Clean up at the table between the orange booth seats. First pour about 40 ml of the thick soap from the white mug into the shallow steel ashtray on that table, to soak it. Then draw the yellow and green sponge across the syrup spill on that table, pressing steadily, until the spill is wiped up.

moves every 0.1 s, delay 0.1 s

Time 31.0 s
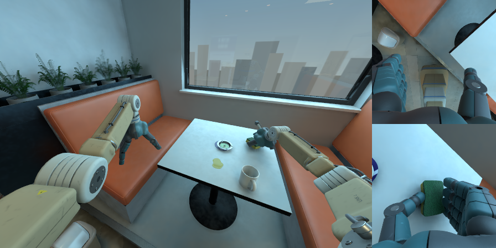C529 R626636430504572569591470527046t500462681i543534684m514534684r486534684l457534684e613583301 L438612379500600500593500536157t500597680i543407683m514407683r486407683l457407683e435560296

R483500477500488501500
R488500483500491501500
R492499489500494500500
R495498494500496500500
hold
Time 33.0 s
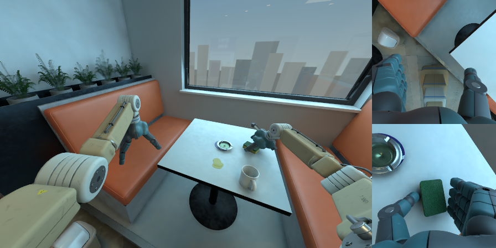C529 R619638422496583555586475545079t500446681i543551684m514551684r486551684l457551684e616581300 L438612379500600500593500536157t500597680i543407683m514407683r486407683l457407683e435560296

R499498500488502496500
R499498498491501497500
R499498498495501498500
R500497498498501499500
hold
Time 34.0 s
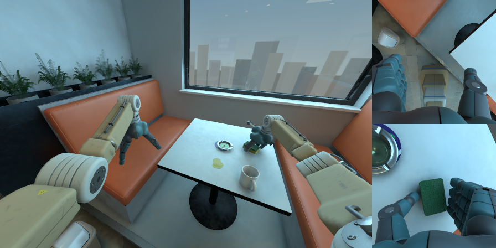C529 R619638422501592539586479546079t500446681i543551684m514551684r486551684l457551684e605578312 L438612379500600500593500536157t500597680i543407683m514407683r486407683l457407683e435560296

Rt500508500i500492500m500492500r500492500l500492500
R500497498500499500500t500511500i500488500m500488500r500488500l500488500
Rt500512500i500488500m500488500r500488500l500488500
R500497498499499500500t500512500i500488500m500488500r500488500l500488500
R500498498499499500500t500513500i500489500m500489500r500488500l500488500
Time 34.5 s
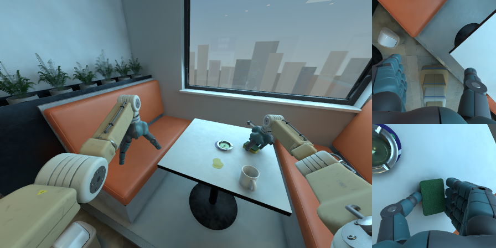C529 R619638422500592539586479547059t500455681i543539684m514539684r486539684l457539684e605578313 L438612379500600500593500536157t500597680i543407683m514407683r486407683l457407683e435560296

Rt500512500i500494500m500494500r500494500l500494500
R499498497500499500500t500502499i500499499m500499499r500499499l500499499
R499499497500498501500t500510497i500495499m500495499r500495499l500495499
Rt500518495i500490498m500490498r500490498l500490498
R500498497499500500500t500524492i500488497m500488497r500488497l500488497
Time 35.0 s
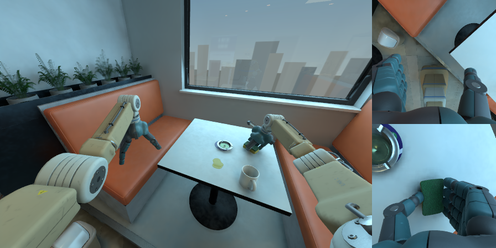C529 R619639423499592538584481550046t500462681i543533684m514533684r486533684l457533684e604577314 L438612379500600500593500536157t500597680i543407683m514407683r486407683l457407683e435560296

R499498497i500490497m500490497r500490497l500490497
R499498497500500500500t500516495i500492498m500492498r500492498l500492498
Rt500509498i500494499m500494499r500494499l500494499
Rt500504500i500496500m500496500r500496500l500496500 L500498495
Rt500501501i500497500m500497500r500497500l500497500
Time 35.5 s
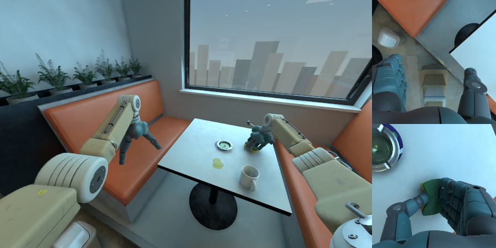C529 R619638423499593537584481550026t500474677i543526682m514526682r486526682l457526682e603576315 L438612379500600500593500536157t500597680i543407683m514407683r486407683l457407683e435560296

R499499497t500500501i500498500m500498500r500498500l500498500
Rt500499501i500499500m500499500r500499500l500499500
Rt500499500
Ri500499500m500499500r500499500l500499500
Rt500501500
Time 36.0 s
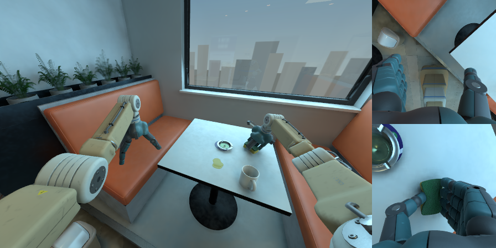C529 R619639423499593537584481550035t500467680i543527683m514527683r486527683l457527683e603576315 L438612379500600500593500536157t500597680i543407683m514407683r486407683l457407683e435560296

hold
Rt500504500
Rt500506499i500497500m500497500r500497500l500497500
R499496497t500506499
R499492498
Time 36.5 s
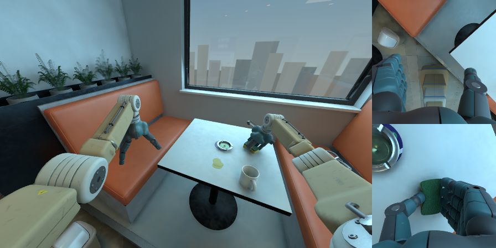C529 R619639423499593537584481550038t500465681i543528684m514528684r486528684l457528684e603576315 L438612379500600500593500536157t500597680i543407683m514407683r486407683l457407683e435560296

R495486496500499500500t500505499i500498499m500498499r500498499l500498499
R488481494500497500500t500504499
R478479490499495500500
R468479486499493500500
R459480484498491500500
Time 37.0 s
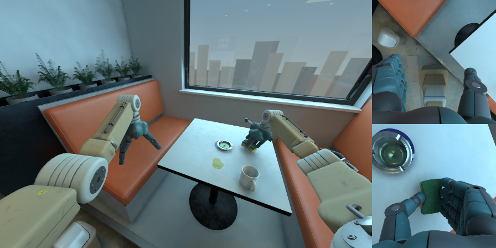C529 R612631420497593536581481555038t500464681i543528684m514528684r486528684l457528684e606576313 L438612379500600500593500536157t500597680i543407683m514407683r486407683l457407683e435561296

R454484483497489500500t500506499i500497500m500497500r500497500l500497500
R450489482497488500500
R449494481497488500500
R448499481497488500500t500505499i500498499m500498499l500498499
R449503482497489501500r500498499
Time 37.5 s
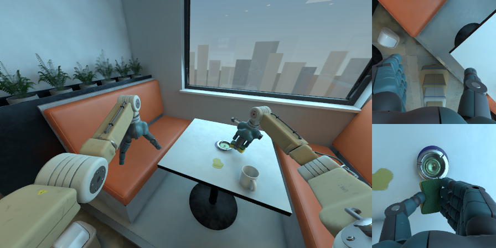C529 R586626412491595531568483571037t500464681i543527684m514527684r486527684l457527684e606581310 L438612379500600500593500536157t500597680i543407683m514407683r486407683l457407683e435560296

R450508482497489501500t500504499
R453511483498489500500
R461514486498491500500
R471515489498493500500t500505499
R482514493t500506499
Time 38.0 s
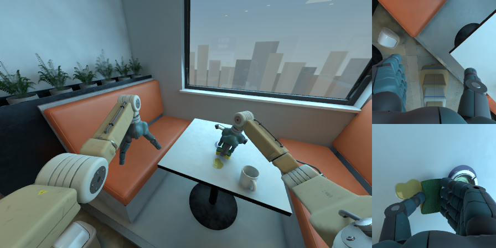C529 R562633404487596525553486583038t500464681i543528684m514528684r486528684l457528684e597591311 L439612379500600500593500536157t500597680i543407683m514407683r486407683l457407683e436560296

R492512495499498501500
R498509497
R500505498
hold
R499501498
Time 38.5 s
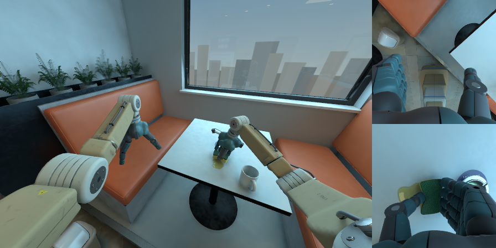C529 R559639403485596523551487585038t500464681i543528684m514528684r486528684l457528684e593595310 L439612379500600500593500536157t500597680i543407683m514407683r486407683l457407683e436561296

hold
hold
hold
hold
R498499496
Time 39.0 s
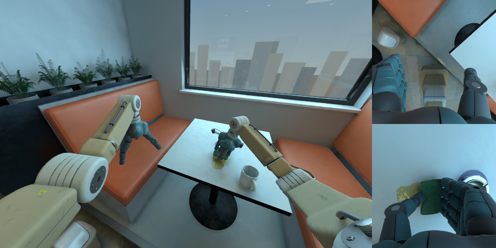C529 R559639403486596523551487585038t500464681i543528684m514528684r486528684l457528684e593595310 L439612379500600500593500536157t500597680i543407683m514407683r486407683l457407683e436560296

R496499492
R494500488
R492500485t500506499
R491500483
R490501482
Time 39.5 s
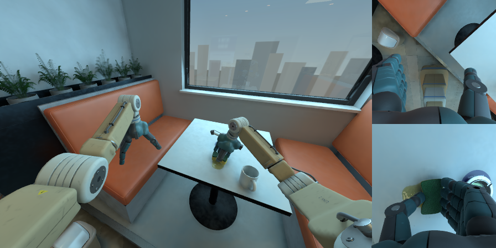C529 R556639399486596524551486585038t500465681i543528684m514528684r486528684l457528684e594597308 L439612379500600500593500536157t500597680i543407683m514407683r486407683l457407683e436560296

R490501481
R490500481
R491500482
R491501482t500505499
R491501482
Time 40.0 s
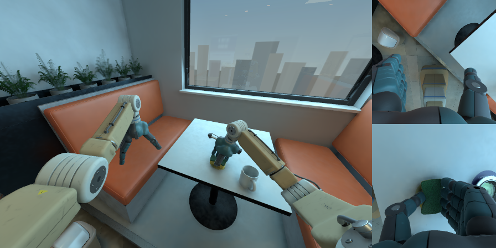C529 R551639390486596524551486585038t500465681i543528684m514528684r486528684l457528684e595601303 L439612379500600500593500536157t500597680i543407683m514407683r486407683l457407683e436560296

R490501482
R491501483
R493501485
R495501489
R497501493
